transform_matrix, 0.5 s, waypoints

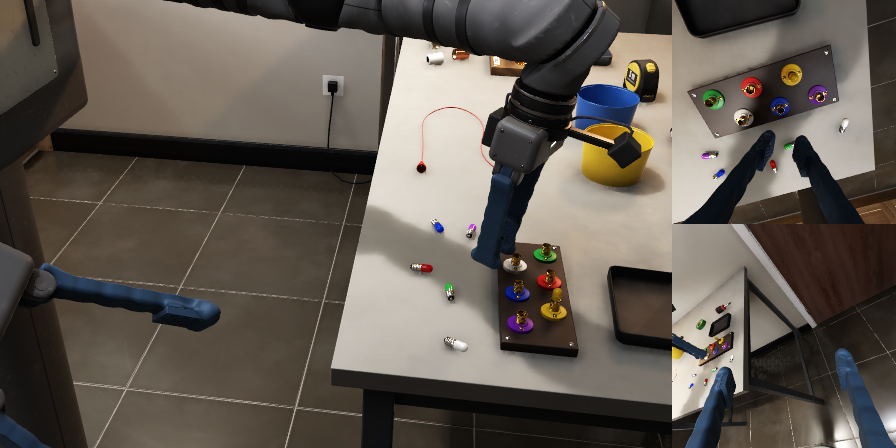R 438 -369 171, 75 28 -60, 1 -91 -42, 124. L 646 37 71, -15 -3 -99, -37 -92 8, 24. Camera 624 -707 547, -18 83 -53, 98 22 1
right matrix: 0.659 0.009 0.752 0.438 -0.309 -0.908 0.282 -0.369 0.685 -0.419 -0.596 0.171; gripper: 0.124
left matrix: 0.915 -0.375 -0.146 0.646 -0.382 -0.924 -0.026 0.037 -0.125 0.080 -0.989 0.071; gripper: 0.024

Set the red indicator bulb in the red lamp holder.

right matrix: 0.660 0.008 0.752 0.438 -0.309 -0.908 0.281 -0.369 0.685 -0.418 -0.597 0.171
left matrix: 0.859 0.038 -0.511 0.566 0.029 -0.999 -0.026 0.070 -0.512 0.007 -0.859 0.041
